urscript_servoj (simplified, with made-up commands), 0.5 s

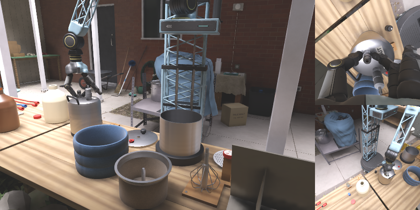R joints 28 67 -21 95 46 27 143, 542 -465 225, 0 0 -100, -73 68 0, 23, tips 0 -25 176, 30 108 170, 0 22 177, -30 108 170. Torso joints 822. Camera 1492 297 507, -91 -29 -29, -31 95 1
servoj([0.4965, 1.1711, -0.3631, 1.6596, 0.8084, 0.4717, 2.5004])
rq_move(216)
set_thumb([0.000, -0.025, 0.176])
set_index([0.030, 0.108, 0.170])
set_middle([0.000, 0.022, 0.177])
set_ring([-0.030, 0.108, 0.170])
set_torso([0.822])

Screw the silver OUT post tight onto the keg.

servoj([0.4823, 1.1752, -0.3760, 1.6579, 0.8181, 0.4765, 2.5181])
rq_move(209)
set_thumb([0.000, -0.027, 0.176])
set_middle([0.000, 0.024, 0.177])
